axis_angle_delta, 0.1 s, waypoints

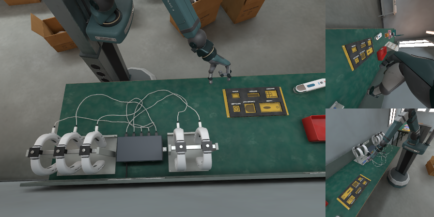R 659 -248 265, 20 -59 -79, 95 32 0, 49, tips 15 3 124, 15 90 125, 7 44 74. Base. Camera 472 -680 989, -8 32 -94, 99 16 -3

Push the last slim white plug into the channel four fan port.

done
